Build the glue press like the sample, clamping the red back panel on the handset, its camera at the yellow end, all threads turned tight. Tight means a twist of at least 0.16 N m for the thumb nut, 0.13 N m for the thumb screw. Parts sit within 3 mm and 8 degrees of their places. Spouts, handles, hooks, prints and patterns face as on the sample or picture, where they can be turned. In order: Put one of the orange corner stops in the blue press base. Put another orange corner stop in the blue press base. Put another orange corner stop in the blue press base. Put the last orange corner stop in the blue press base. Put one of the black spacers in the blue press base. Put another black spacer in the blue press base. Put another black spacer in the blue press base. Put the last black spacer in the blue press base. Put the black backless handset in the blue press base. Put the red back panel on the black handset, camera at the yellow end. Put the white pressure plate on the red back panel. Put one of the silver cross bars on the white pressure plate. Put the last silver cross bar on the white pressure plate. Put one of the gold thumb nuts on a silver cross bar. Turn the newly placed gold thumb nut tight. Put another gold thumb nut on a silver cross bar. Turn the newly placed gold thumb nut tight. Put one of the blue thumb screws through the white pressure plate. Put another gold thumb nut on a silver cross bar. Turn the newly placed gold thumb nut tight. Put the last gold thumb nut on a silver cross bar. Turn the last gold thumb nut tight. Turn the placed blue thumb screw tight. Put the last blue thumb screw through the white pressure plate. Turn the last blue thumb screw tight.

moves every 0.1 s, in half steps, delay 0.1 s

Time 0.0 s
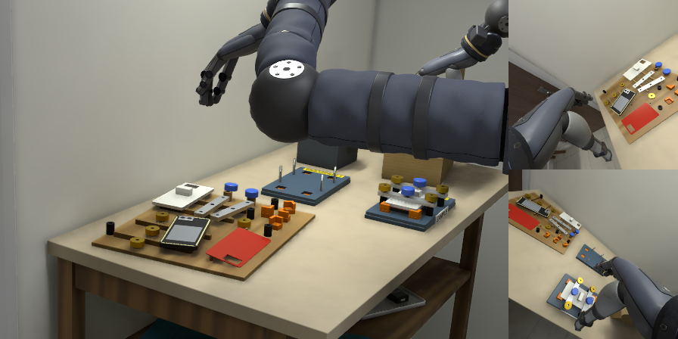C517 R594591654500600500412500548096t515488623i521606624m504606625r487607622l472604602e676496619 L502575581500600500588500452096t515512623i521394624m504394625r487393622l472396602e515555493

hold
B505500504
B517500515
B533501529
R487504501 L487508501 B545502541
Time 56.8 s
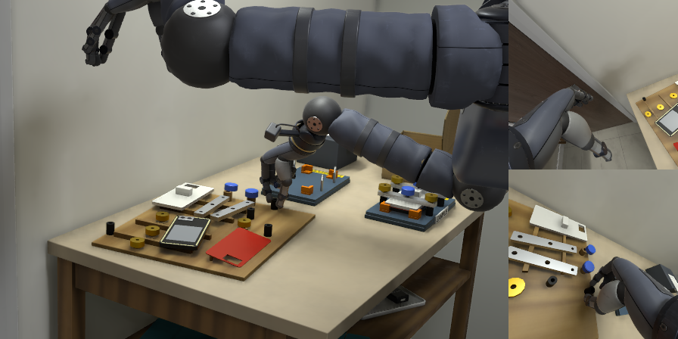C517 R520640657500600500441500580007t515531624i515563625m506543574r490541566l479539560e607612609 L461558566500600500595500470096t515512623i521394624m504394625r487393622l472396602e490538483

Ri501495500
Rt499500500i500499500
Rt500504498i500495498m500500499r500500499l500500499
Rt501507497i501493497m500500497r500500497l501500497
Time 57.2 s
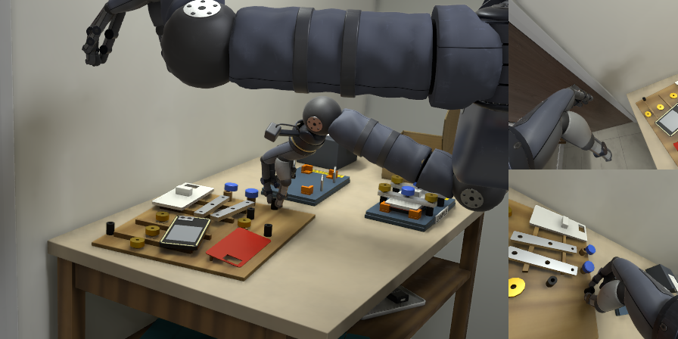C517 R520640657500600500441500580004t515532625i516560626m506543574r490541566l479539560e607612609 L461558566500600500595500470096t515512623i521394624m504394625r487393622l472396602e490538483

Rt501508498
Ri501493498m500500497r500500497l501501497
Rt501506499i501495499m500500497r500500497l501500497
Rt500503499i500497499m500500497
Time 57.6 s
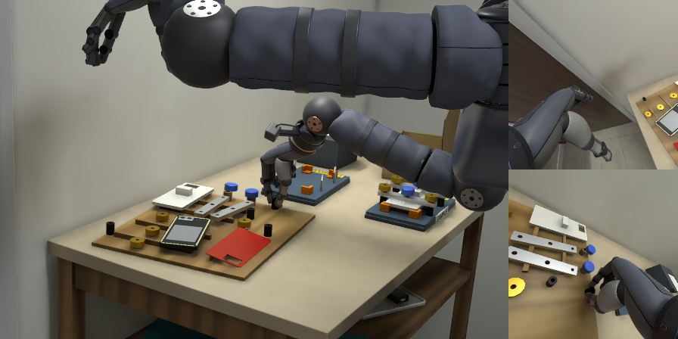C517 R520640657500600500441500580002t515534624i516559625m506544571r490541563l479539556e607612609 L461558566500600500595500470096t515512623i521394624m504394625r487393622l472396602e490538483

R500494500i500497499m500500497r500501498l500501498
R502468503500492500500
R508440512500484500500t501504499
R521426529500474500500
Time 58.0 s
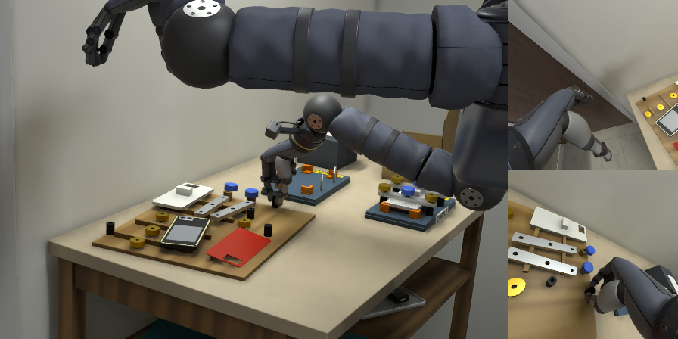C517 R520636658500600500437500578003t515533624i516559625m507544568r491541560l479540554e608610612 L460559566500600500595500470096t515512623i521394624m504394625r487393622l472396602e490538483

R537430545500466500500
R550448563498462501500
R558466574498462501500
R560480580500462500500l500500501
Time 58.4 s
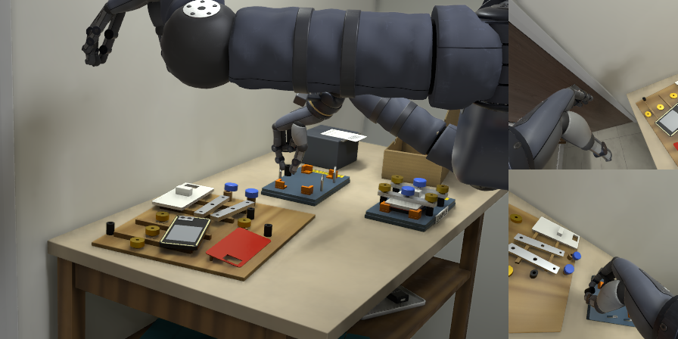C517 R529623669500600500420500560003t516533624i516559625m507544568r491541560l479540554e618602625 L461558566500600500595500470096t515512623i521394624m504394625r487393622l472396602e490538483

R561490582500462500500t500505499i501495499
R563498581500464500500t500506499m500500499r499500499l500500499
R562504581500464500500t500507498i501494498m500500498r499501498
R560512578500464500500t501508498i501493498m500500497l500501498
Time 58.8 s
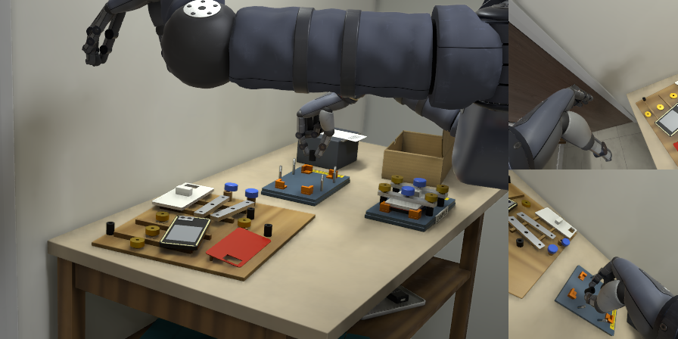C517 R542621687500600500407500536003t515534624i516559625m507544567r490541560l479540554e626593634 L461558566500600500595500470096t515512623i521394624m504394625r487393622l472396602e490538483

R554516572500466500500i501492498r500501498
R538522551500474500500t500504499m500501498r500501498l500501498
R522524531501482502500i500497499m500501498r500501498
R512520511500490500500t499499502i499500502m500499510r500498509l501498508
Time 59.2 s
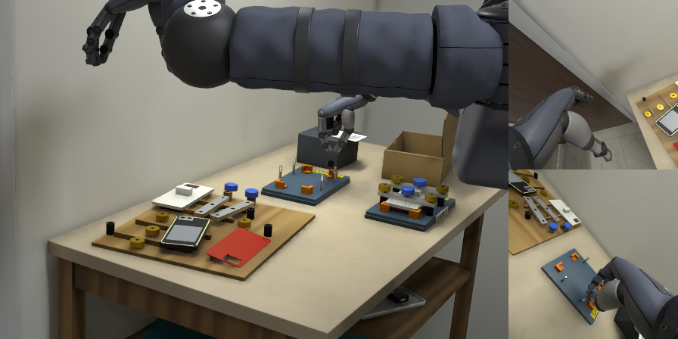C517 R552625700500600499401500514000t516540623i517553624m507544564r490543557l478542552e625587640 L461558567500600500595500470096t515512623i521394624m504394625r487393622l472396602e490538483

hold
R500500500502500499500t499501502i500498501
Rt500504500
R500500500500500500500t500504499i501495499
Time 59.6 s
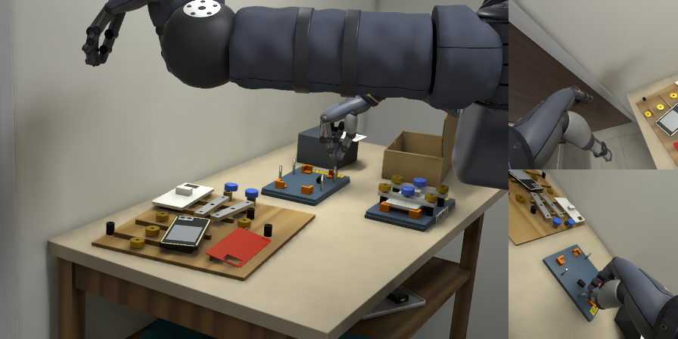C517 R553627701500600500401500511000t515539625i516553626m507543574r490540566l479539560e625587640 L461558566500600500595500470096t515512623i521394624m504394625r487393622l472396602e490538483

R500488500500498500500t501503499r500500499l500500499
R500464500500496500500t500496499i499503500
R503440508500494500500t500490500i498513501
R508428519500490500500t500487500i498515500r500500501
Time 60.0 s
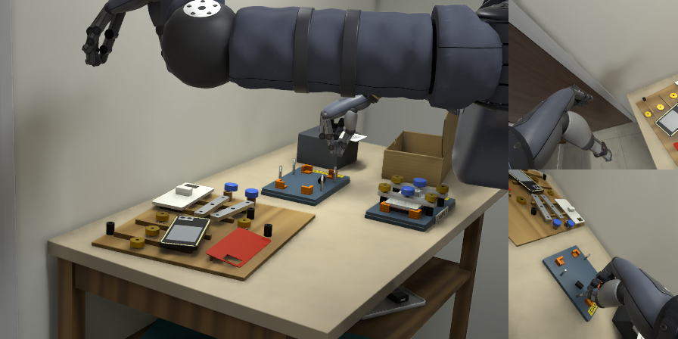C517 R553622702500600500400500509000t515538624i516553626m507543574r490541566l479539559e625584642 L461559567500600500595500470096t515512623i521394624m504394625r487393622l472396602e490538483

R512430537500488500500t500490500r500500501l500500501
R518444560500490500500
R521462572500490500500
R522482574500490500500i500501500
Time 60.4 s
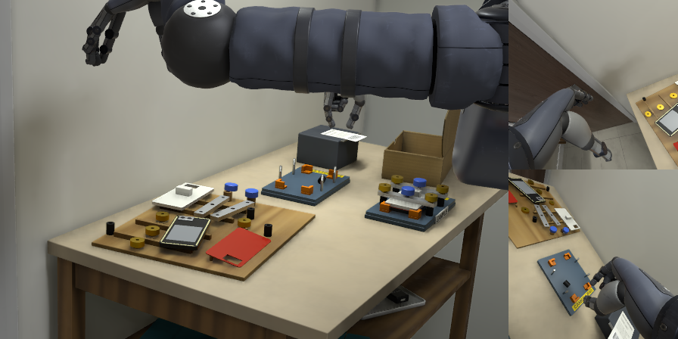C517 R556609712500600500400500501013t515527624i515566626m507543574r490540566l479539560e620573651 L461558566500600500595500470096t515512623i521394624m504394625r487393622l472396602e490538483

R521494565500492500500
R517498548502494499500
R512498530502496499500
R508498519
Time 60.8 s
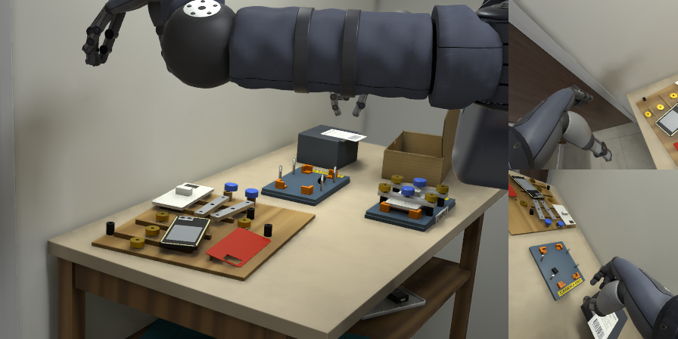C517 R560607724500600500400500495014t515526624i515567626m507543574r490540566l479539560e611563656 L461559567500600500595500470096t515512623i521394624m504394625r487393622l472396602e490538483

R503500512
hold
hold
hold
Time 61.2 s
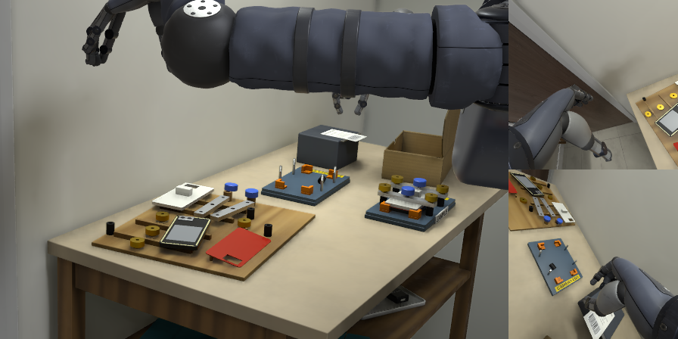C517 R561607726500600500400500495014t515526624i515567626m507543574r490540566l479539560e609561657 L461559566500600500595500470096t515512623i521394624m504394625r487393622l472396602e490538483

R500498500500498500500
hold
hold
hold
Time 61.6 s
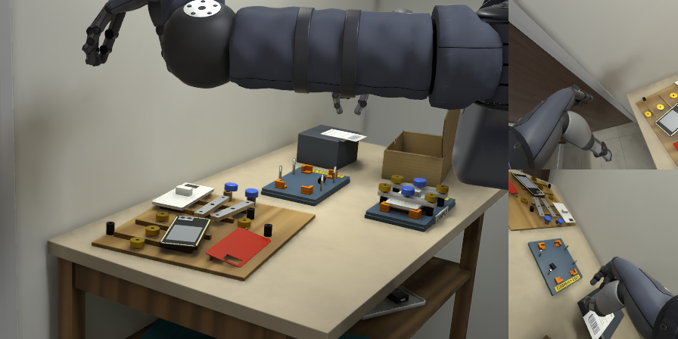C517 R561607726500600500400500494014t515526624i515567626m507543574r490540566l479539560e608561657 L461559566500600500595500470096t515512623i521394624m504394625r487393622l472396602e490538483

R494486487507504500500i500501500
R488472474514506500500e561542479
R484474460519506500500e565548472
R477486450524508501500
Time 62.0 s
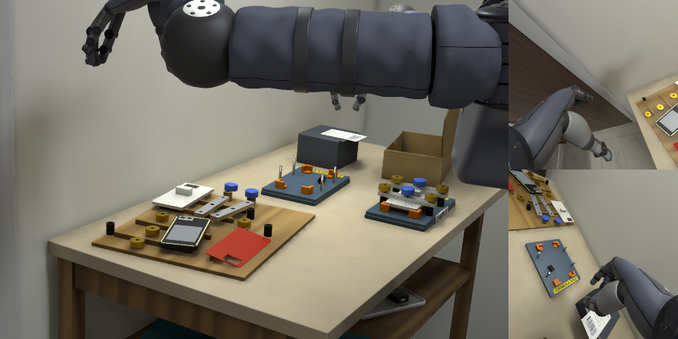C517 R559603722500600509400500498014t515526624i515567626m507543574r490540566l479539560e618568653 L461558567500600500595500470096t515512623i521394624m504394625r487393622l472396602e490538483

R473496444529510500500
R471500440533510500500
R470508439535510499500
R471518440535512499500
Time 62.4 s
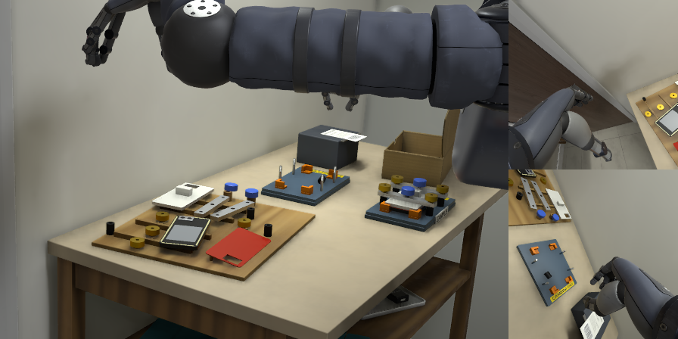C517 R553603711503594533400501506014t515526624i515567626m507543574r490540566l479539560e630580644 L461559566500600500595500470096t515512623i521394624m504394625r487393622l472396602e490538483

R472530446535512499500
R476544456534510497500
R481554464533510495500
R485560474534512494500
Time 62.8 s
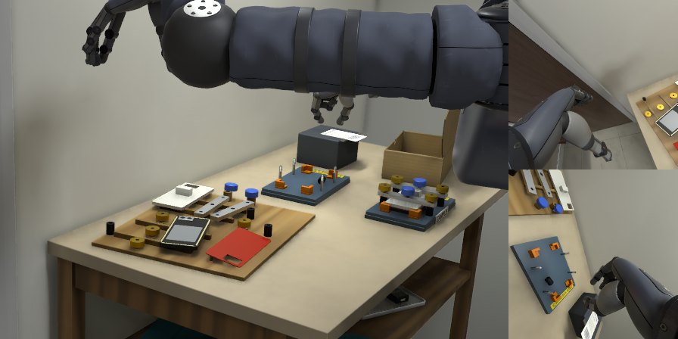C517 R548611702508583555401500515014t515526624i515567626m507543574r490540566l479539560e633590634 L461558566500600500595500470096t515512623i521394624m504394625r487393622l472396602e490538483

R489564479536512493500
R492566484536512493500
R493562490532510494500
R497550495524508494500
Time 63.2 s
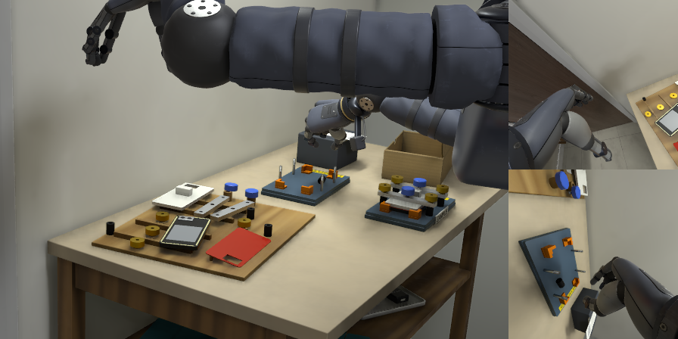C517 R546625699518566573403500524014t515526624i515567626m507543574r490540566l479539560e630602621 L461558566500600500595500470096t515512623i521394624m504394625r487393622l472396602e490538483

R499538498518506495500
R499528498512504497500
R501518497508502497500
hold
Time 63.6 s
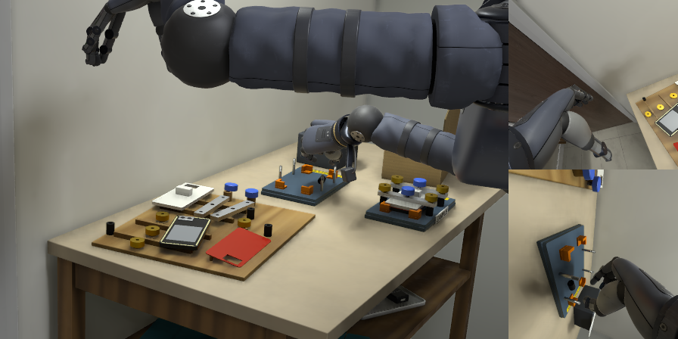C517 R546631698522558579404500527014t515526624i515567626m507543574r490540566l479539560e627607614 L461558566500600500595500470096t515512623i521394624m504394625r487393622l472396602e490538483

hold
hold
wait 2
R500510500
R500522500
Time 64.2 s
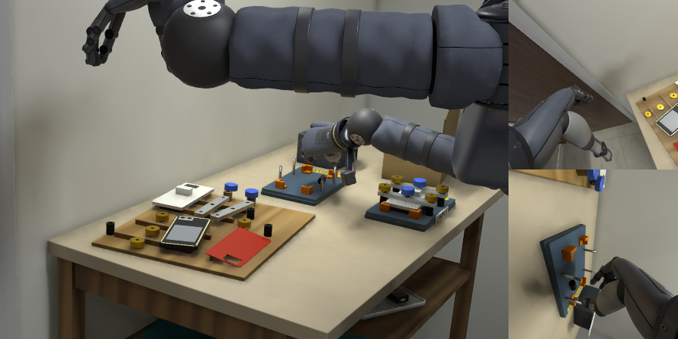C517 R546631698522557579404500527014t515526624i515567626m507543574r490540566l479539560e627607614 L461558566500600500595500470096t515512623i521394624m504394625r487393622l472396602e490538483

R502528499
R502528499
R501528497
R499526498
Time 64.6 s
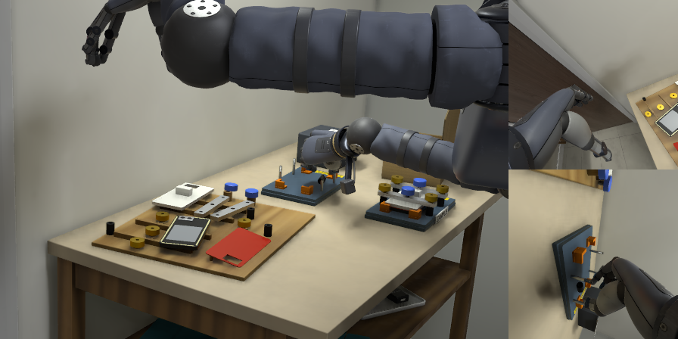C517 R547637698522557579404500527014t515526624i515567626m507543574r490540566l479539560e626608611 L461558566500600500595500470096t515512623i521394624m504394625r487393622l472396602e490538483

R500520500
R500512500
R500506500
hold
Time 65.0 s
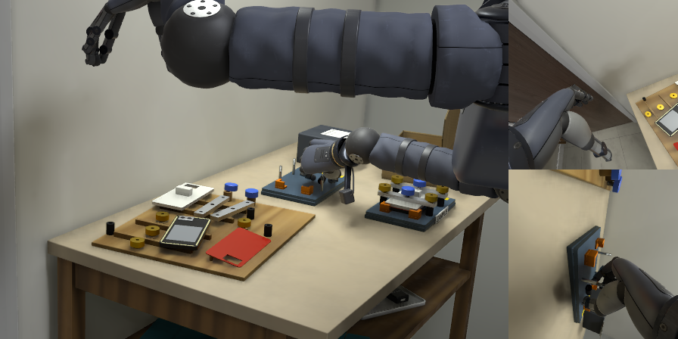C517 R546641698522557579404500527014t515526624i515567626m507543574r490540566l479539560e625609610 L461558566500600500595500470096t515512623i521394624m504394625r487393622l472396602e490538483

hold
hold
Rt500505500i500494500
hold
Ri501494500
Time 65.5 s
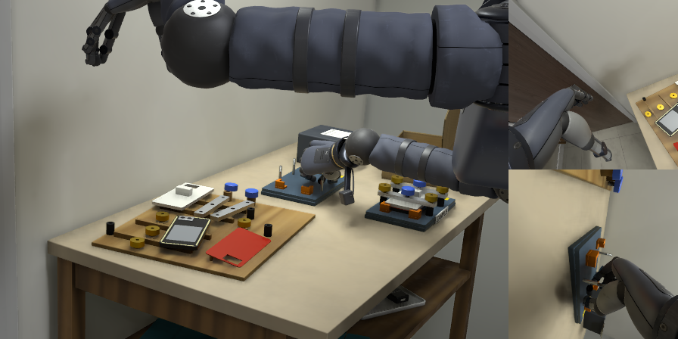C517 R546641698522557579404500527009t515530624i515563626m507543574r490540566l479539560e625609610 L461558566500600500595500470096t515512623i521394624m504394625r487393622l472396602e490538483

Rt500504500i501494500
Rt500504500i501494500
Rt500504500i501494500
Rt500501500i500496499
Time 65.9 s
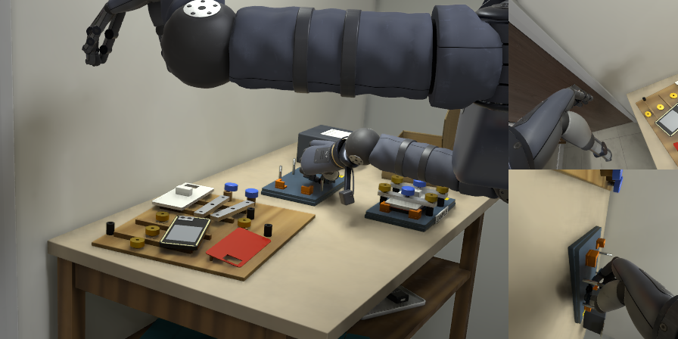C517 R546641698522557579404500527003t515532625i516559626m507543574r490540566l479539560e625609611 L461558566500600500595500470096t515512623i521394624m504394625r487393622l472396602e490538483

Rt501506498i501493497m500500498r500500498l500500498
Rt501511496i501489495m500500497r500500497
Rt501512496i502489496m500500497l501500497
Rt501512496m500500497r500500497
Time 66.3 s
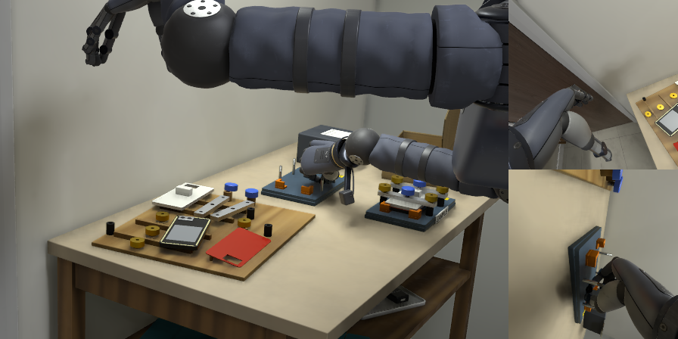C517 R546641698522557579404500527002t515533624i516557625m507543572r490540564l479539558e625609611 L461558566500600500595500470096t515512623i521394624m504394625r487393622l472396602e490538483

Rm500500497r500500497l501501497
Rt501511497i502488496m500500497r500500497
Rm500500497r500500497l500500498
Rm500500497r500500497l500500498
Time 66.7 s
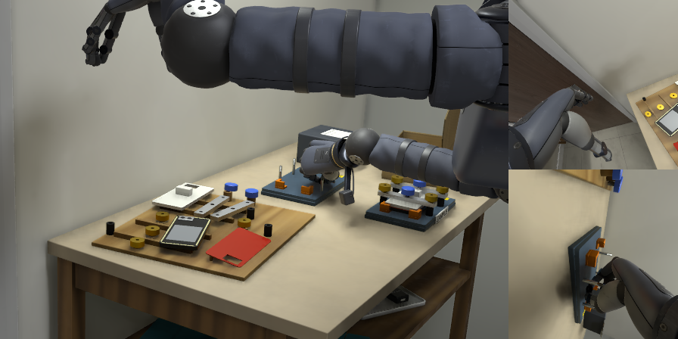C517 R546641698522557579404500527002t515533624i516557626m507543568r490540560l479540555e625609611 L461558566500600500595500470096t515512623i521394624m504394625r487393622l472396602e490538483

R499486498498500501500
R500462500494500502500m500500497r500501497l500501498
R503454501486498504500
R504464502476496506500
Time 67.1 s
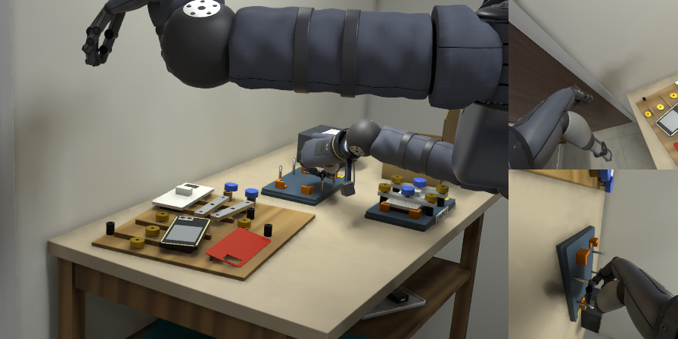C517 R546635698520562576403500526002t515533624i516557626m507544565r490541557l478541552e628606614 L460559566500600500595500470096t515512623i521394624m504394625r487393622l472396602e490538483

R502476503467496507500m500501498r500501499l500501499
R499480503463494510500
R500482500463494510500e511466546
R503480501462494508500t502512496i501489496r499501499e505468540
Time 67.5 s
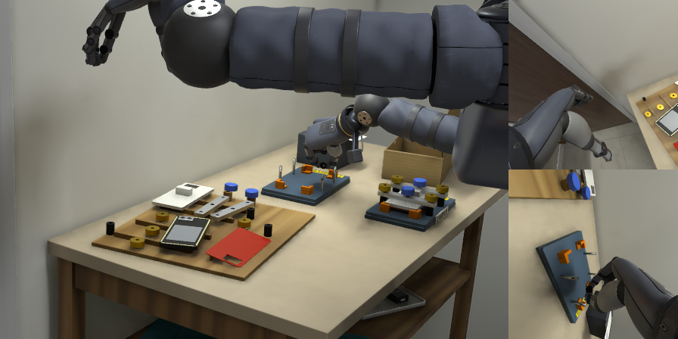C517 R547631698513580558402500522003t515533624i516557626m507545563r490542556l478542551e631599625 L461559567500600500595500470096t515512623i521394624m504394625r487393622l472396602e490538483

R502480499462494508500e502468539
R499482498462496508500
R498486497462496508500
R499486496462494508500
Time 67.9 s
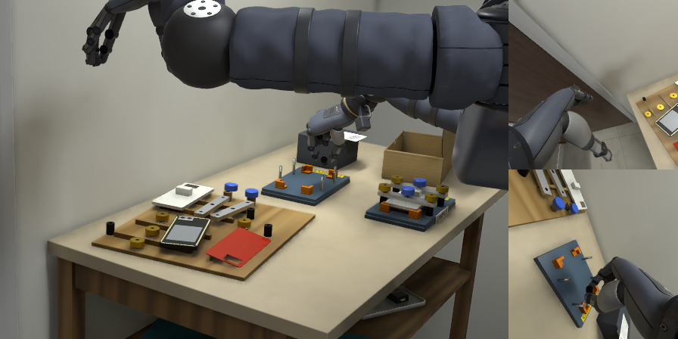C517 R546628697507594534402500518002t515533624i516557625m507545563r490543556l478542551e631592633 L461558566500600500595500470096t515512623i521394624m504394625r487393622l472396602e490538483

R501486494462494508500
R500490493461494506500
R499494491463496505500
R499496491463496505500
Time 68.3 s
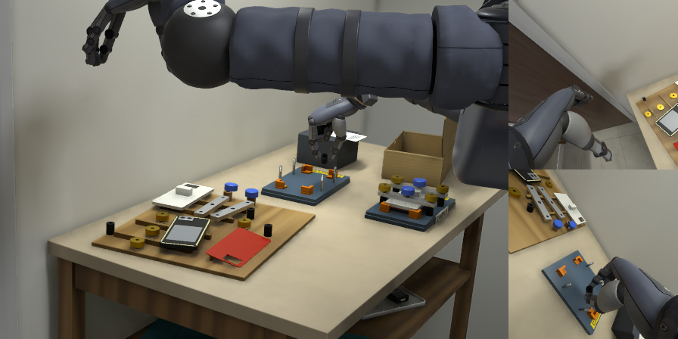C517 R546626694501600506401500514002t515533624i516557625m507545563r489543556l478542551e628588638 L461558566500600500595500470096t515512623i521394624m504394625r487393622l472396602e490538483

R499498491463494505500
R498500489462494504500
R498502489462494504500
R499502491463496502500
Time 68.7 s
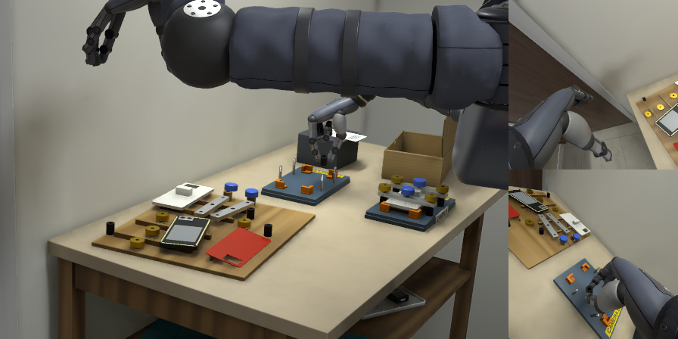C517 R546626691498597478400500510002t515533624i516557625m507545563r489543556l478542551e621586642 L461558566500600500595500470096t515512623i521394624m504394625r487393622l472396602e490538483

R499506491463496502500
R497506492463494502500
R497508492466494503500
R498512494473496503500
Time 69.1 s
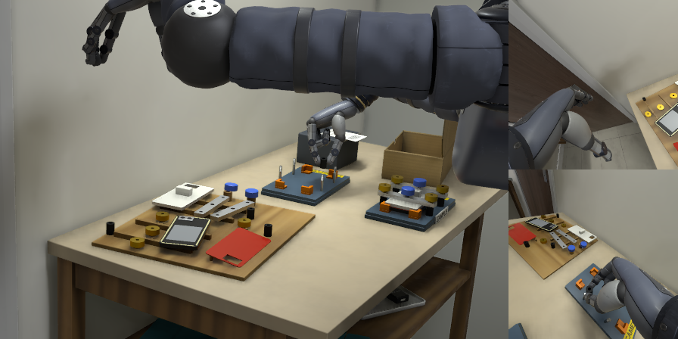C517 R545627688497588452400500506002t515533624i516557625m507545563r489543556l478542551e611583646 L461558566500600500595500470096t515512623i521394624m504394625r487393622l472396602e490538483

R499512496481498500500
R501508497487498499500
R501504497493500500500
hold
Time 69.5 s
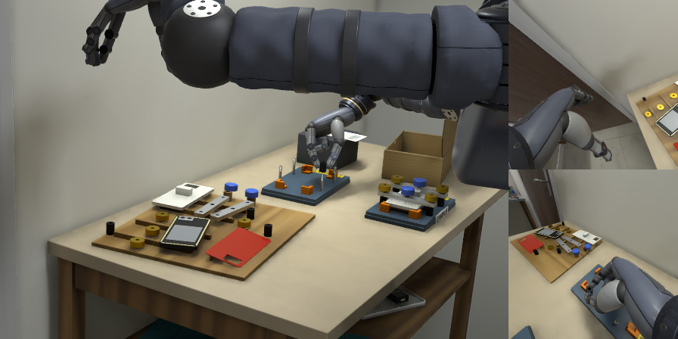C517 R545629687497582443400500505002t515533624i516557625m507545563r489543556l478542551e605581647 L461559566500600500595500470096t515512623i521394624m504394625r487393622l472396602e490538483

hold
R500500500
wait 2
R501500502
hold
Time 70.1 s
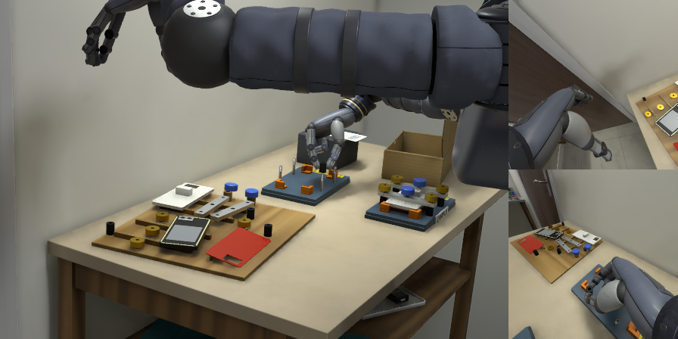C517 R545629687497582443400500505002t515533624i516557625m507545563r489543556l478542551e605581647 L461558566500600500595500470096t515512623i521394624m504394625r487393622l472396602e490538483

R501502502
hold
R500502500
R500504500
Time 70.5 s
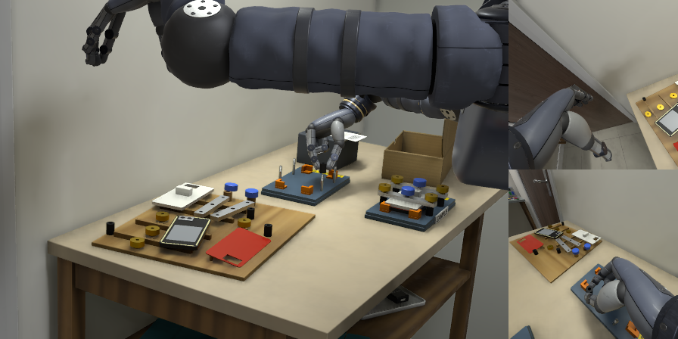C517 R545629687497582443400500505002t515533624i516557625m507545563r489543556l478542551e605581647 L461558566500600500595500470096t515512623i521394624m504394625r487393622l472396602e490538483

R502508499
R502510499
R500514500
R499518498501498502500
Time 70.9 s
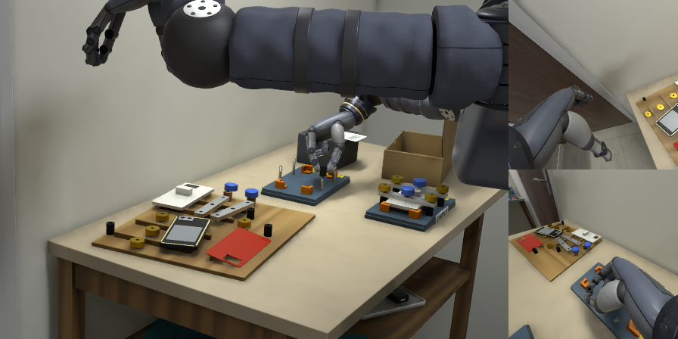C517 R545632687497582443400500505002t515533624i516557626m507545563r489543556l478542551e604581647 L461558566500600500595500470096t515512623i521394624m504394625r487393622l472396602e490538483

R499522498
R499526498
R500526500t501511497r500501500
R500522500
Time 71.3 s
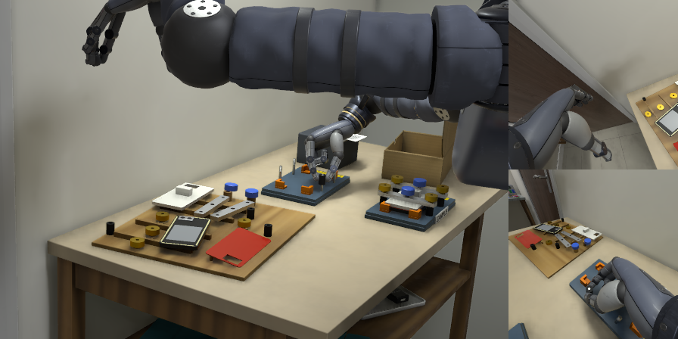C517 R545637687497582443400499504002t515533624i516557625m507545563r490543556l478542551e601581647 L461558566500600500595500470096t515512623i521394624m504394625r487393622l472396602e490538483

R500516500
R500510500
R500506500
R500502500
